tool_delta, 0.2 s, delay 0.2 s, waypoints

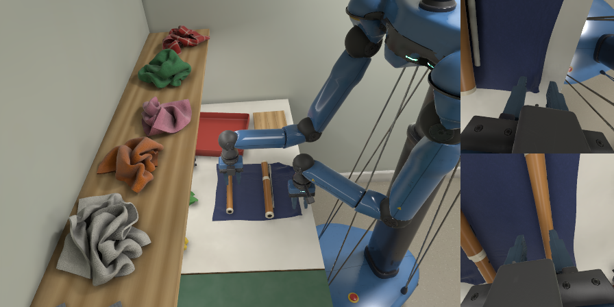R -72 1032 949, 1 100 0, -100 1 0, 38. L 188 1058 829, 0 100 1, 100 0 -1, 34. Base. Camera 1855, -5 68 73, 100 8 0

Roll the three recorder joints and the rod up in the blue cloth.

R507517516499500501500 L500500500500499499500
